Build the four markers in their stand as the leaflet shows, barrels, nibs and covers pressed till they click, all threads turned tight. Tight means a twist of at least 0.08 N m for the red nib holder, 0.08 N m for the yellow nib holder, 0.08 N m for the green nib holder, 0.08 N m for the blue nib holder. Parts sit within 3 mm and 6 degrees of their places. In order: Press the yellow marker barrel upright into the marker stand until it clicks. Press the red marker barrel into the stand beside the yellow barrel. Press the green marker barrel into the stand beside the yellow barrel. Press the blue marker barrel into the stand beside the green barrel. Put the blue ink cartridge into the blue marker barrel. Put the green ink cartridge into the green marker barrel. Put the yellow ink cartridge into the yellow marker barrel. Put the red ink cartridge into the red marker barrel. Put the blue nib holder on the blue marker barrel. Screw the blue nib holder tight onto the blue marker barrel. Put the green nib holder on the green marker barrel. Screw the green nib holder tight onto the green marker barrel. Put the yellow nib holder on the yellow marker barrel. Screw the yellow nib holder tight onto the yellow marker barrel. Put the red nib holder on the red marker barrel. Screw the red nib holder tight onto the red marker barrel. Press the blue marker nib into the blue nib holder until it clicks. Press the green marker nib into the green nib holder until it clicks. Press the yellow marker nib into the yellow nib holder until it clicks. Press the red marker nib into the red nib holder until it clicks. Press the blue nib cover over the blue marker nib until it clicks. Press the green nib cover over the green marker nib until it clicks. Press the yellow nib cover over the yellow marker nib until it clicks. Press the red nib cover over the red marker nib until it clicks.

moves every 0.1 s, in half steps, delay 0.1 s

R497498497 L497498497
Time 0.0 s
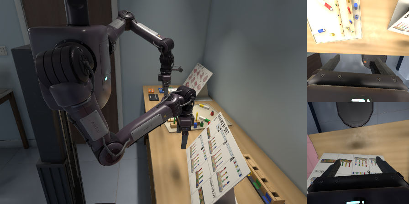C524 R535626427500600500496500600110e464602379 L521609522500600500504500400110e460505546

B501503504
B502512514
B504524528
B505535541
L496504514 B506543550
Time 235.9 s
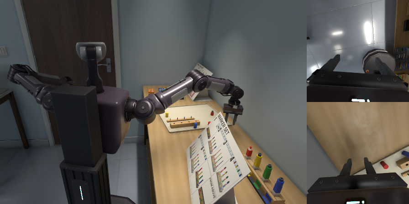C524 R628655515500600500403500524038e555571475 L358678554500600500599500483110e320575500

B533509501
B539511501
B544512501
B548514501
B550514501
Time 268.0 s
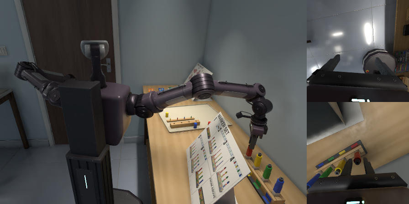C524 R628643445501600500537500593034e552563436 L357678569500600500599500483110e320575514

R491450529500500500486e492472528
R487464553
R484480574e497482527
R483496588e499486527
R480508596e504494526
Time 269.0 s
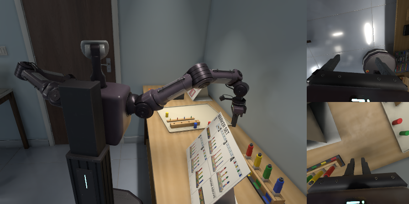C524 R618640487501600500524500597020e552557448 L357678569500600500599500483110e320575514

R445514587501454502500
R441516585501448502500
R438514582502442499500
R434514580502438499500
R432514577501436502500
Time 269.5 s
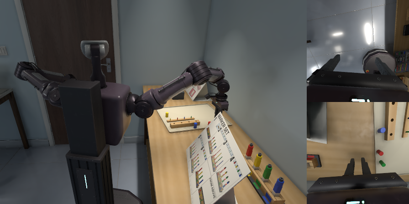C524 R600645513501600500469500595020e552555456 L357678569500600500599500483110e320575514

R432514577501434502500
R433514578500434500500
R432516577500434500500
R432516577501434502500
R432514577501434502500
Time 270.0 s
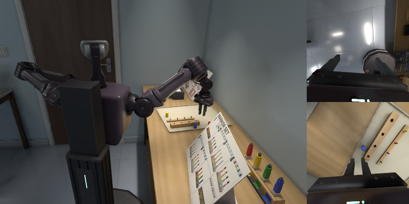C524 R584649533500600499423501563020e551554467 L357678569500600500599500483110e320575514

R432514577500436500500e491504560
R435516574500436500500e500518558
R441516569501440502500e503526556
R453520556503452500500e502526548
R466526540503466500500e503526540
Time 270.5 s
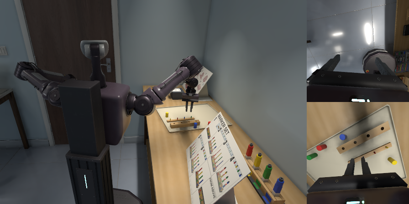C524 R565654555500600500400500505020e549557485 L357678569500600500599500483110e319575514

R482526518500482500500e508526525
R495526504
R502522499
R499514498
R499508498
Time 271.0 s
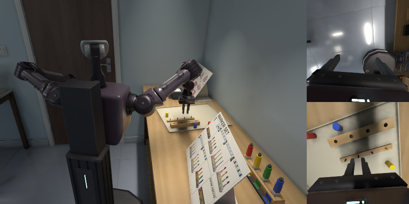C524 R563661558500600500400500497020e551562488 L357678569500600500599500483110e319575514

R500504497
R500502497
hold
hold
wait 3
R503498497
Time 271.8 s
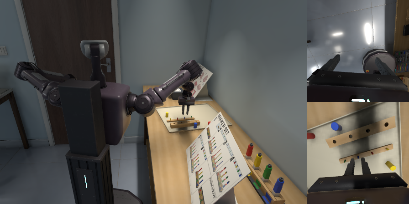C524 R563662558500600500400500497020e551562488 L357678569500600500599500483110e319575514

hold
R500498497
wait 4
R499498498501500502500
hold
hold
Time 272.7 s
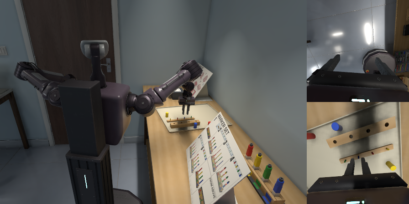C524 R563662558500600500400500497020e551562488 L357678569500600500599500483110e319575514

R500500497
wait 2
R498514501
R497530503
R497536503
R499534498
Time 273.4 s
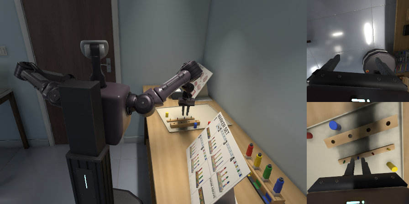C524 R563666559500600500400500497020e552565490 L357678569500600500599500483110e319575514

R499524498
R499514498
hold
hold
R500498497502500499480
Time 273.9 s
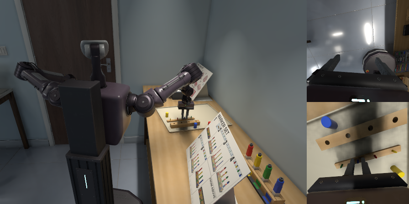C524 R563671559500600500400500497020e552566491 L357678569500600500599500483110e319575514

hold
R499498498500500500500
hold
hold
hold
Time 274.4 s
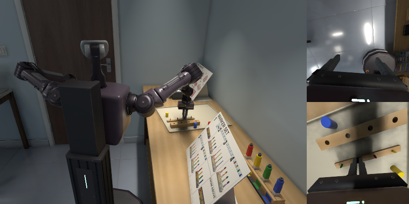C524 R563671559500600500400500497005e552566491 L357678569500600500599500483110e319575514

R500498497
R500490497
R500478497
R505462493
R513450484500498500500
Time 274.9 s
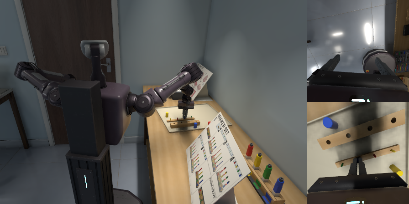C524 R563668558500600500400500497005e552564489 L357678569500600500599500483110e319575514

R530452464500494500500
R545458445500490500500
R558464429500486500500
R566468423499484498500
R569470420499486498500
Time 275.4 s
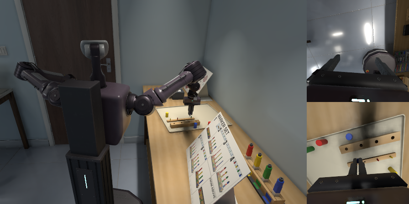C524 R574656545500600501401500488005e555561474 L357678569500600500599500483110e319575514

R569468420497486500500
R567468422497486500500
R567468422500486500500e492484462
R567468422500484500500
R567468422499484498500
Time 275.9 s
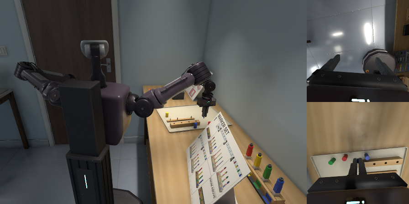C524 R591649526500600501403500476005e554558462 L357678569500600500599500483110e319575514

R567468422499486498500
R566468420499486498500
R563470417499486498500
R559472415500486500500
R552474410500488500500
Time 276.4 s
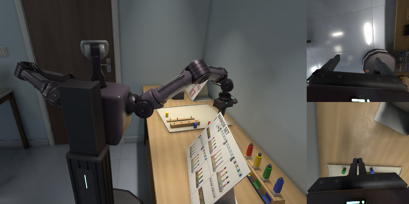C524 R611640502500600500408500461005e551554455 L357678569500600500599500483110e319575514

R548476406499490498500
R541478404499490498500
R535480399500492500500
R528482397500494500500
R521486395499494498500
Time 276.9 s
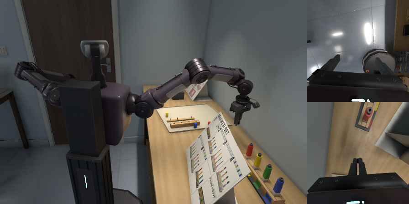C524 R623634475500600501412500453005e549553450 L357678569500600500599500483110e320575514

R514488393499494498500
R510490394
R508492393500498500500
R507492391500498500500
R507492391500498500500
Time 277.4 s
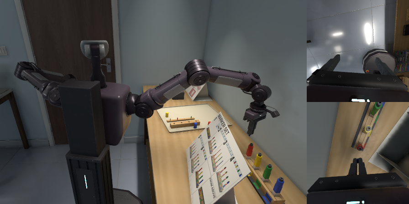C524 R627632446500600501414500449005e548553443 L357678569500600500599500483110e320575514

R507492391499496498500
R508492393
R505492393500498500500
R505492393500498500500
R508492393499498498500
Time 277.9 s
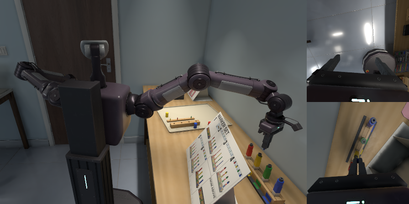C524 R629630417500600501415500447005e550559439 L357678569500600500599500483110e320575514

R508494396499498498500
R506496403500498500500
R505506422500498500500
R503518445497498500500
R499524472
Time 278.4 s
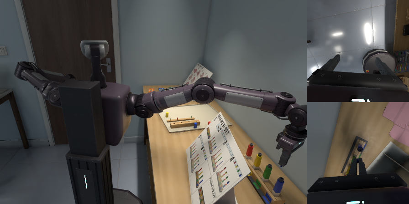C524 R631631392500600501417500445005e556572433 L357678569500600500599500483110e320575514

R498524491
R499518498
R499514498
R499510498
R497506500
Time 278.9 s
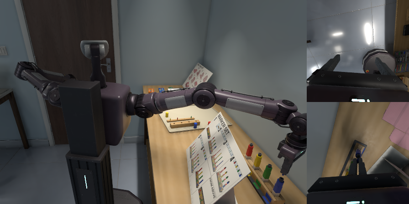C524 R632636390500600500417500445005e556573432 L357678569500600500599500483110e320575514

hold
R497498497
hold
hold
hold
